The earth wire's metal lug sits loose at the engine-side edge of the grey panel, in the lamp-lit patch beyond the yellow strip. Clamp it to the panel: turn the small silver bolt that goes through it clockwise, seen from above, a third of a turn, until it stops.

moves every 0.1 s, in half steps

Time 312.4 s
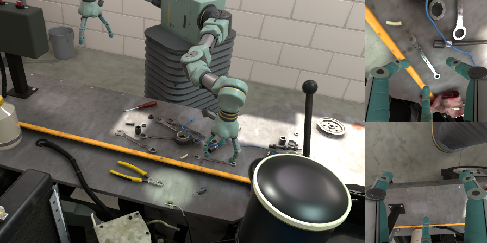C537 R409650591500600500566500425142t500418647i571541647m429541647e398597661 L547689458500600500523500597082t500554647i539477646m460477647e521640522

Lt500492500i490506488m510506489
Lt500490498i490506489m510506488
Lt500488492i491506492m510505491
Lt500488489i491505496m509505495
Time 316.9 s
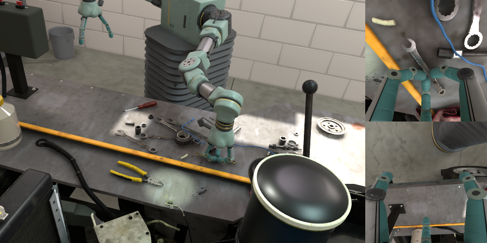C537 R409650591500600500566500425142t500418647i571541647m429541647e398597661 L545699459500600500518500598006t500517633i507496632m493495632e520649524

Lt500495498i495503497m504503497
hold
hold
L501498504501500506500
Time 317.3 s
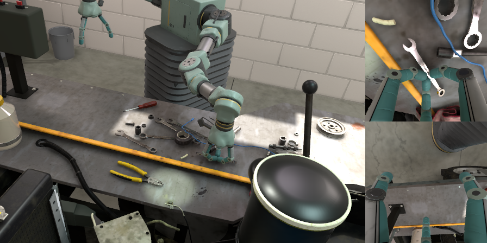C537 R409650591500600500566500425142t500418647i571541647m429541647e398597661 L545699459500600501518500598005t500516633i506497632m493496632e520648524

L501500504502500512500
L503502504502500518500
L503502504503500524500
L502500502504500528500
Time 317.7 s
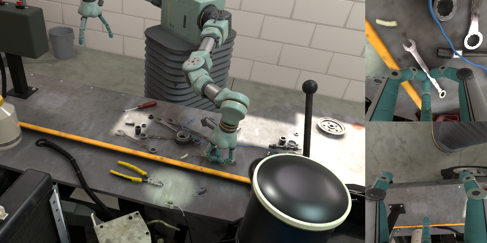C537 R409650591500600500566500425142t500418647i571541647m429541647e398597661 L545700459492600502518500598005t500516633i506497632m493496632e523647523

L502500502504500532500
L502498502504500532500
L503498504506500529500
L501496504505500522500
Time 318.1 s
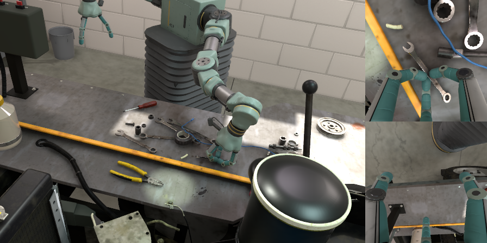C537 R409650591500600500566500425142t500418647i571541647m429541647e398597661 L545700459473596505518500598004t500516633i506496632m493496632e531645520

L501496504502500512500
hold
hold
hold
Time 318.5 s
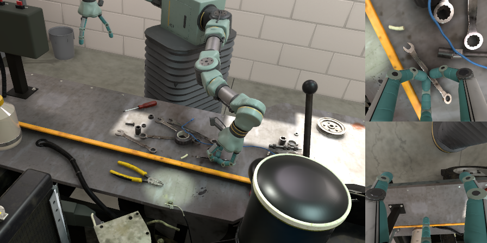C537 R409650591500600500566500425142t500418647i571541647m429541647e398597661 L545700459469595506518500598004t500516633i506496632m493496632e534645520

hold
hold
hold
L501498506
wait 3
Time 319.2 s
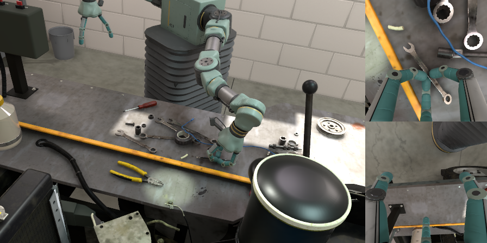C537 R409650591500600500566500425142t500418647i571541647m429541647e398597661 L545701459469595505518500598004t500516633i506496632m494496632e533645520

L501492504
L501486504
L501478504
L501476506
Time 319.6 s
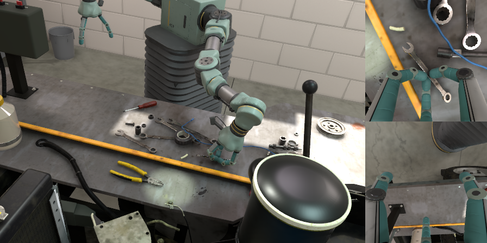C537 R409650591500600500566500425142t500418647i571541647m429541647e398597661 L545700459469595506518500598004t500516633i506496632m493496632e533644520

L501480504
L501486504
hold
hold
hold
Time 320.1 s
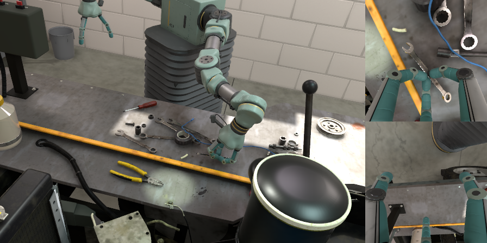C537 R409650591500600500566500425142t500418647i571541647m429541647e398597661 L545697459469595505518500598004t500516633i506496632m493496632e533643519

L499480504497510494500
L499464504495522491500
L495454505492532485500
L495452505492536483500
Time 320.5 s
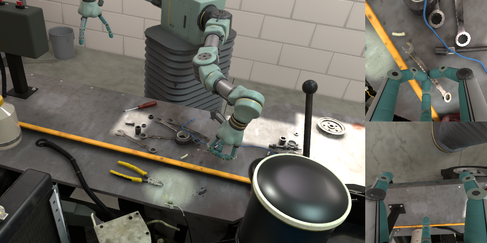C537 R409650591500600500566500425142t500418647i571541647m429541647e398597661 L545694459474596506527501596004t500516633i506496632m493497632e531640520

L491454505491538481500
L488454504490540483500
L484456504490540483500
L482456502490540483500
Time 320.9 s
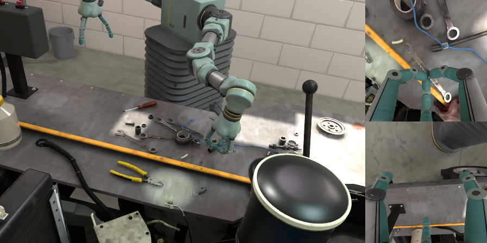C537 R409650591500600500566500425142t500418647i571541647m429541647e398597661 L543686459486599505550503586004t500516633i506496632m493497632e525636521

L478460503491538481500
L474462503491538481500
L468464504492534483500
L462466503492534487500
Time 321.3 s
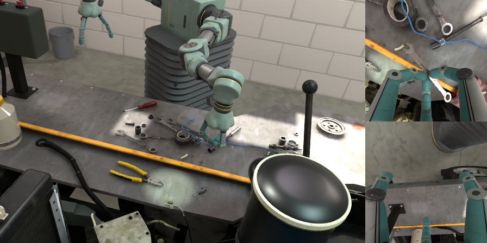C537 R409650591500600500566500425142t500418647i571541647m429541647e398597661 L539681459497600502567500574004t500516633i506496632m493497632e518633523

L470474504495546493500
L484484502496564497500
L495492505498588498500
L501496504498606500500
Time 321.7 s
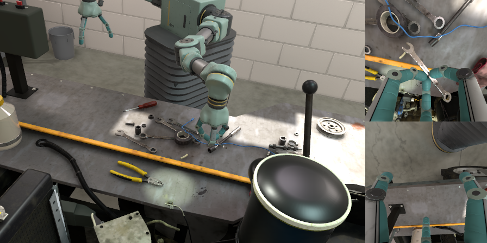C537 R409650591500600500566500425142t500418647i571541647m429541647e398597661 L536679459500600500590500543004t500516633i506496632m493497632e514630525

L501496504500620500500
L501496504500630500500
L499496504500634498500
L499496504498636500500e500466502
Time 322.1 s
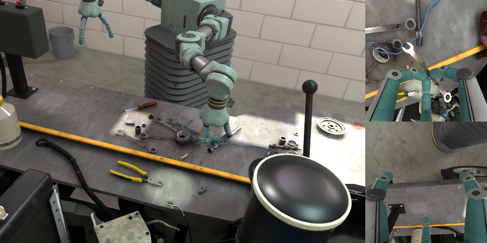C537 R409650591500600500566500425142t500418647i571541647m429541647e398597661 L536679459500600500596500472004t500516633i506496632m493497632e513625525

L499496504498636500500
L501496504500636500500
L501496504500636498500
L500496502500634498500
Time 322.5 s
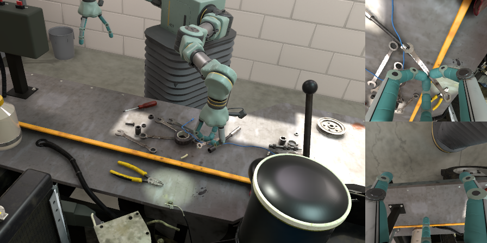C537 R409650591500600500566500425142t500418647i571541647m429541647e398597661 L536679459500600500549500413004t500516633i506496632m493497632e514619526

L500496502498632500500
L501494504500626500500
L501494504500612500500
L496494503498594500500
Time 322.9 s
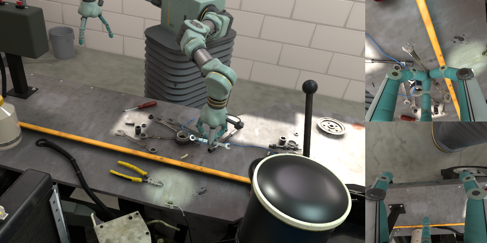C537 R409650591500600500566500425142t500418647i571541647m429541647e398597661 L536678459500600500482500402004t500516633i506496632m493497632e515614526

L482494498494568503500
L463492495488546504500
L448492489483534506500
L444490485477530509500
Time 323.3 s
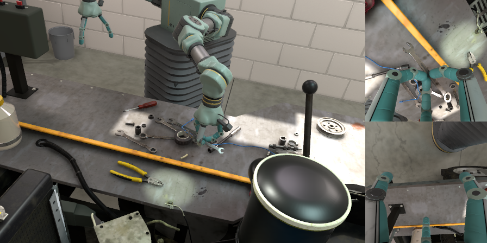C537 R409650591500600500566500425142t500418647i571541647m429541647e398597661 L530678457497600494455493411004t500516633i506496632m493497632e513611527

L445492483473532512500
L445492481472534514500e478476517
L447494479472534514500
L446496477472534514500
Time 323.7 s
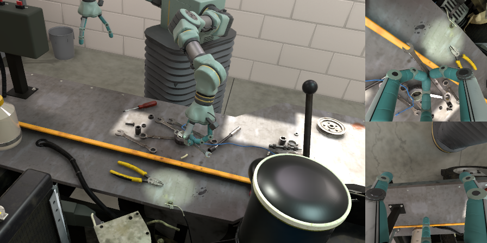C537 R409650591500600500566500425142t500418647i571541647m429541647e398597661 L521677453487597480440477424004t500516633i506496632m493497632e509607531

L448498475474534514500
L448498473474534514500
L450498472472534514500
L450498470472534514500
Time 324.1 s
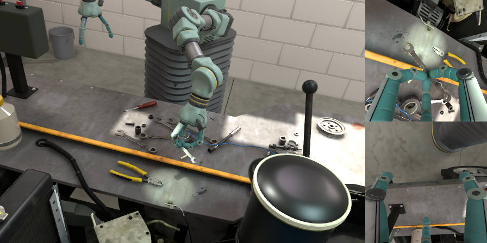C537 R409650591500600500566500425142t500418647i571541647m429541647e398597661 L512678447475592470429461442004t500516633i506496632m493497632e508605531

L452498470472536514500
L453500468471536512500
L455500466471534512500
L455502464473532512500
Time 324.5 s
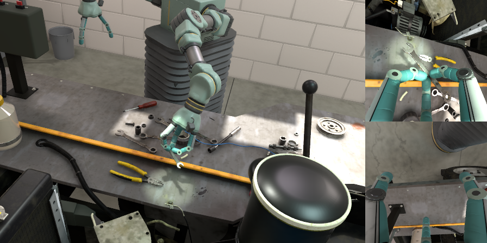C537 R409650591500600500566500425142t500418647i571541647m429541647e398597661 L503678441462584462422448464004t500516633i506496632m493497632e511606530

L455502462479524511500
L457504463487516508500
L468502474
hold
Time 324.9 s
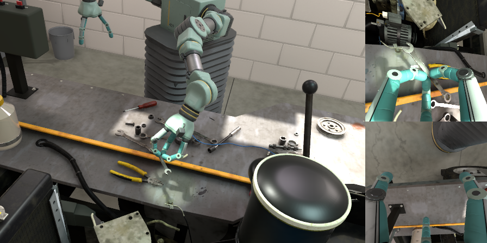C537 R409650591500600500566500425142t500418647i571541647m429541647e398597661 L497679435455580460422443475004t500516633i506496632m493497632e515612526

hold
hold
hold
hold
R500502502 L501500504
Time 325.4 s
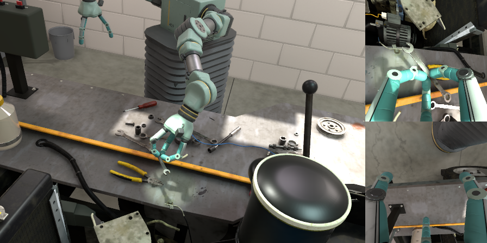C537 R409650591500600500566500425142t500418647i571541647m429541647e398597661 L496679435455579460422443475004t500516633i506496632m493497632e515613526

R500514502e501520494 L501512504e504524497
R501532504e501538496 L501528504e504542497
R501550504e501556496 L501548504e504562497
R501562504e499566496 L501560504e501572496
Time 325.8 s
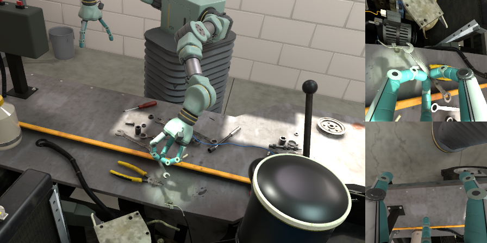C537 R409655591500600500566500425142t500418647i571541647m429541647e398602661 L496684435455580460422443475004t500516633i506496632m493497632e515617526

R500568502e497570494 L501566504e501576496
R500566502e497568494 L501564504e501574496
R500558502e499562496 L501556504e502568498
R501550504e501556496 L501548504e502564498
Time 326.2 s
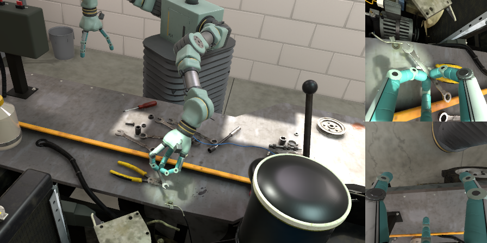C537 R409666591500600500566500425142t500418647i571541647m429541647e397613660 L496695434455580460422443475004t500516633i506496632m493497632e515628526

R501538504e503548496 L501536504e502556500
hold
hold
L501496504
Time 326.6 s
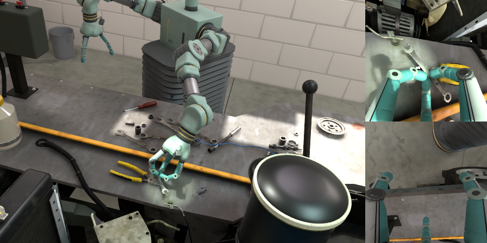C537 R409671591500600500566500425142t500418647i571541647m429541647e398618661 L496700434454580460422443475004t500516633i506496632m493497632e515634526

hold
hold
hold
hold
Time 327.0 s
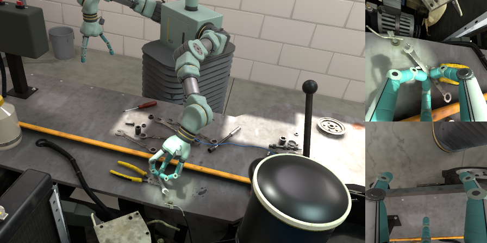C537 R409671591500600500566500425142t500418647i571541647m429541647e398618660 L496700435455579460422443475004t500516633i506496632m493497632e515634526

L511496489496500499500
L521494475493500495500
L529496460491500493500
L530500454489500493500
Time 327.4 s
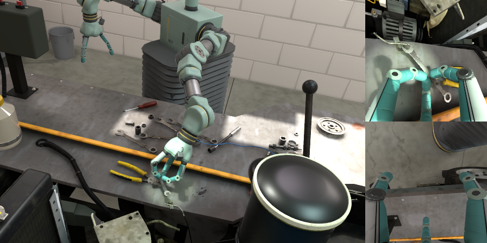C537 R409671591500600500566500425142t500418647i571541647m429541647e398618660 L499700431456579458421444477004t500516633i506496632m493497632e518636524

L526506454489500495500
L517510461
L507514475496498499500
L498516488
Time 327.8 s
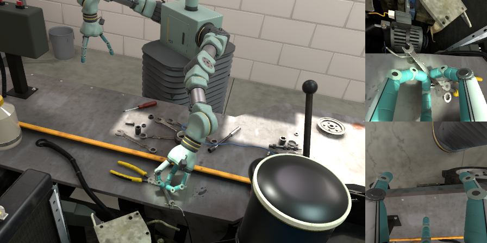C537 R409671591500600500566500425142t500418647i571541647m429541647e398618661 L502702423458579454419445479004t500516633i506496632m493497632e527646520

L490512497
L484504504
L481500507
L477496509
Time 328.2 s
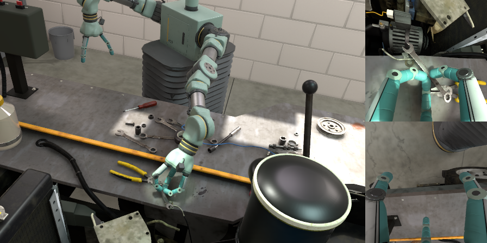C537 R409671591500600500566500425142t500418647i571541647m429541647e398618661 L500704422459578454419445479004t500516633i506496632m493497632e529650520

L477496509
L475496509
L477498509
L479498509
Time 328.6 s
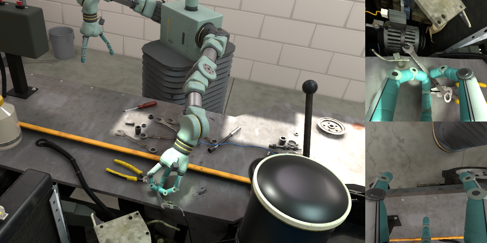C537 R409671591500600500566500425142t500418647i571541647m429541647e398618661 L496704422459578454419445479004t500516633i506496632m493497632e528651520

Le524526495
Le522522495
hold
hold
